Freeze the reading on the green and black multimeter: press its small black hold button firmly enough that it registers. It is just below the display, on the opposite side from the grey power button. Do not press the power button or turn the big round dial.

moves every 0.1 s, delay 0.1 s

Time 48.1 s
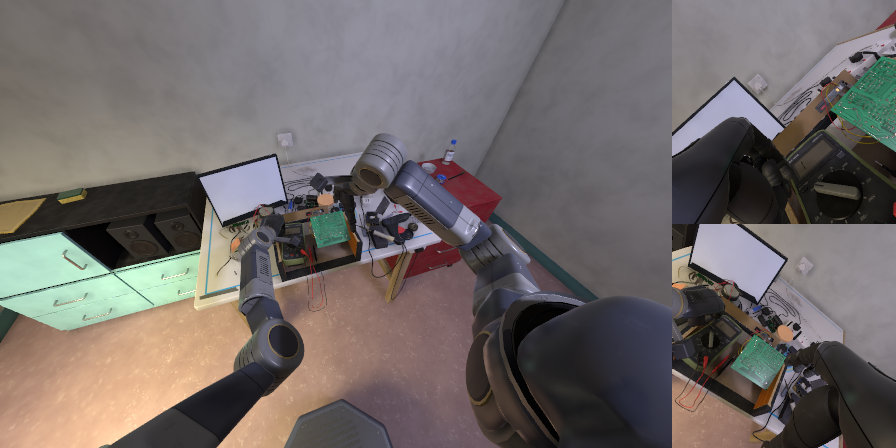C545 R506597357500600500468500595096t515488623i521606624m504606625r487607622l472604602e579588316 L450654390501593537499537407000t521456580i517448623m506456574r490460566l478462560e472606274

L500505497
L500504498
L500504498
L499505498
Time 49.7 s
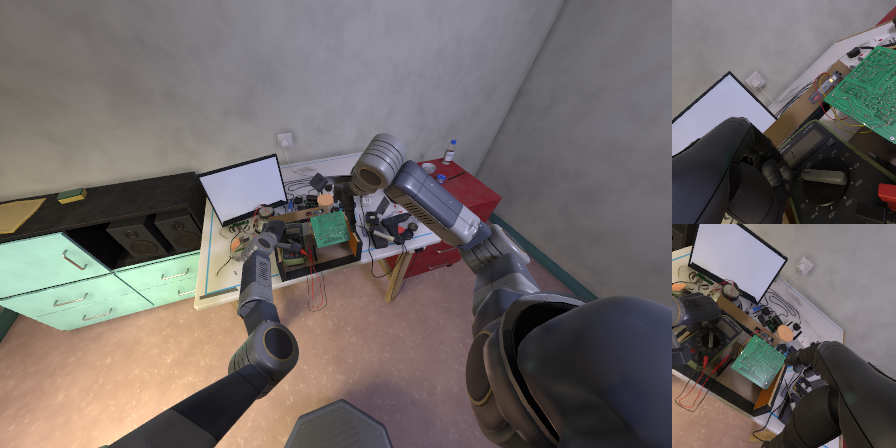C545 R506597357500600500468500595096t515488623i521606624m504606625r487607622l472604602e579588316 L450660390501592538499538408000t521456580i517450621m506456574r490460566l478462560e470607274

Li500509496
Li501509496
L499499498i498503499
L499494498i496494504
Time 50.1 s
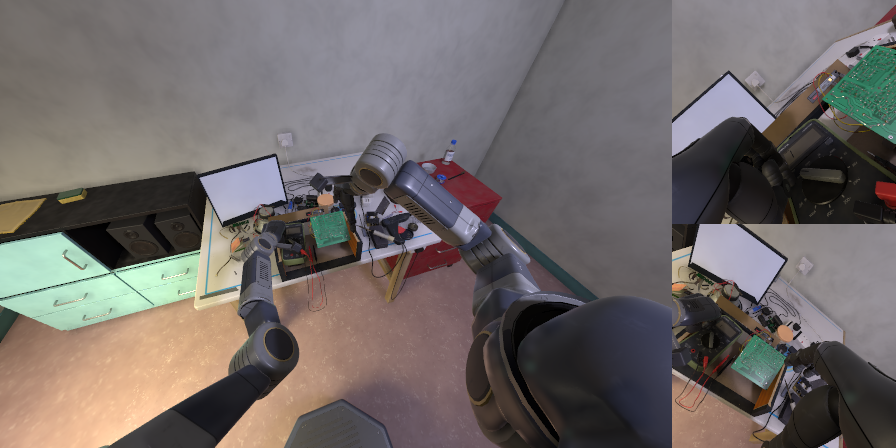C545 R506597357500600500468500595096t515488623i521606624m504606625r487607622l472604602e579588317 L450660389501593538499538407000t521456580i519459618m506456574r490460566l478462560e470608273

L499487497i496492505
L498477495i497494504
L496468491
L493464483i499500501
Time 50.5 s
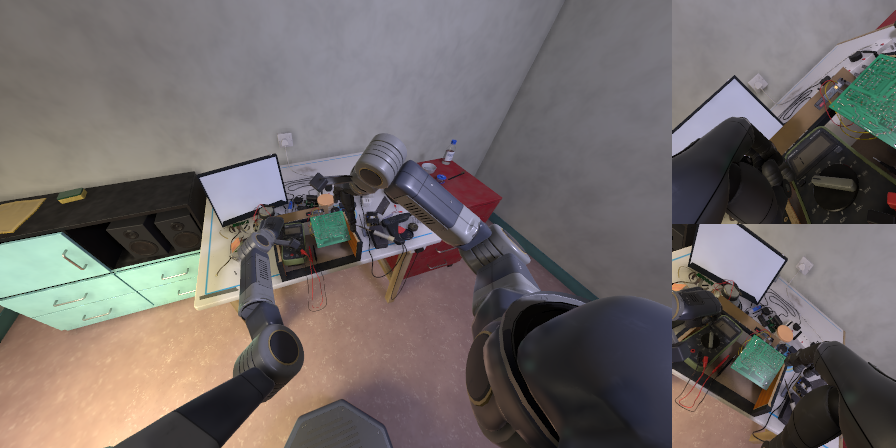C545 R506597357500600500468500595096t515488623i521606624m504606625r487607622l472604602e579588316 L449651387501592538499538408000t521456580i517450624m506456574r490460566l478462560e474607272

L489462474e514503489
L486465467
L483469462i499499501
L483476462i500500501
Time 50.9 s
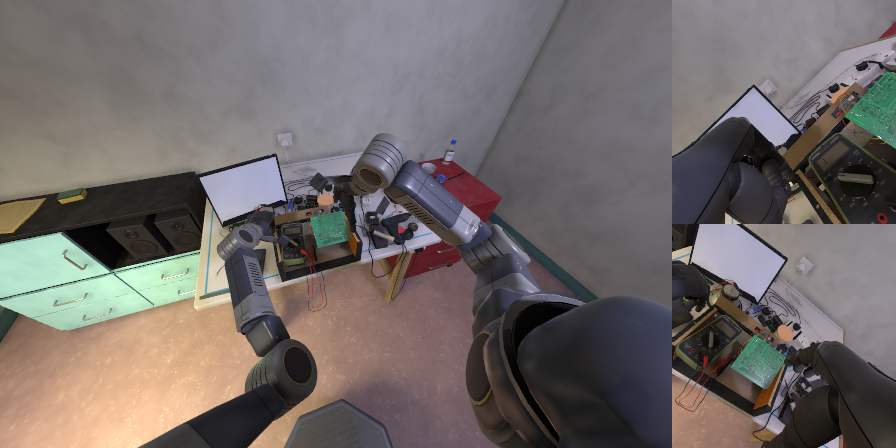C545 R506597357500600500468500595096t515488623i521606624m504606625r487607622l472604602e579588317 L444636374500592538499538408000t521456580i517450625m506456574r490460566l478462560e479611265

L485482466
L488488473i500503499
L491492481e501502496
L495496489
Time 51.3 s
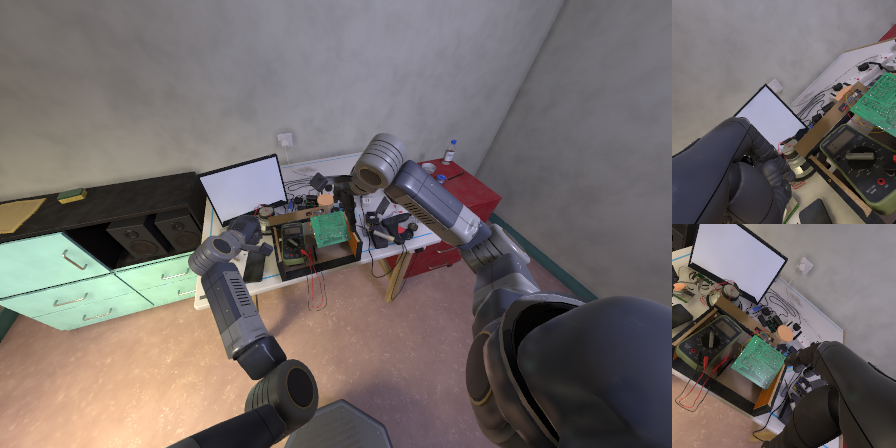C545 R506597357500600500468500595096t515488623i521606624m504606625r487607622l472604602e579588317 L439630363501592538499538408000t521456580i517452624m506456574r490460566l478462560e480614260

L498498495
hold
L499499499
hold
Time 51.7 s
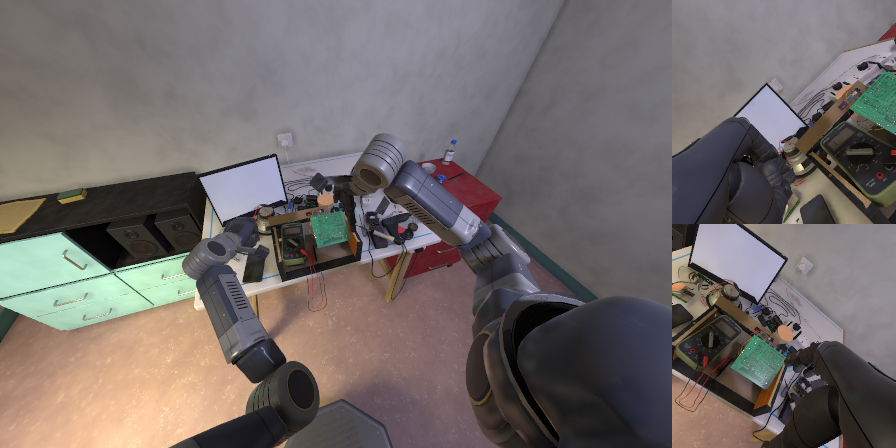C545 R506597357500600500468500595096t515488623i521606624m504606625r487607622l472604602e579588317 L438630362501593538499538407000t521456580i517452624m506456574r490460566l478462560e480614260

hold
hold
hold
hold
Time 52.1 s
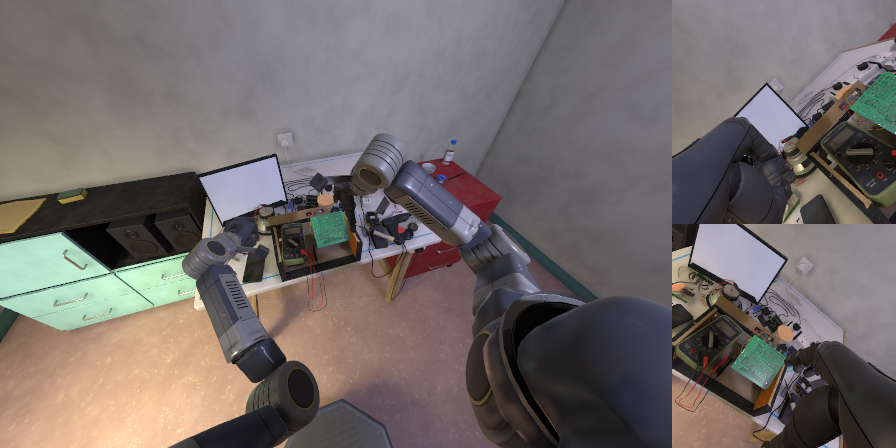C545 R506597357500600500468500595096t515488623i521606624m504606625r487607622l472604602e579588317 L438630362501593538499538407000t521456580i517452624m506456574r490460566l478462560e480614260

hold
hold
hold
hold
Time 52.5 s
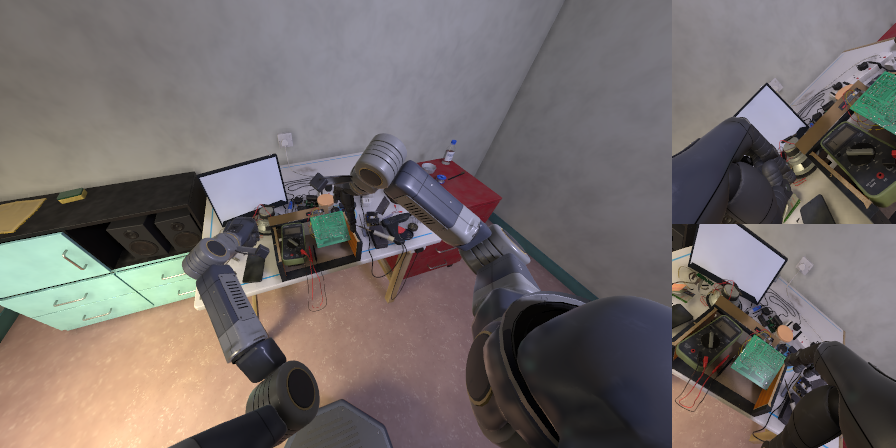C545 R506597357500600500468500595096t515488623i521606624m504606625r487607622l472604602e579588317 L438630362501593538499538407000t521456580i517452624m506456574r490460566l478462560e480614260

done
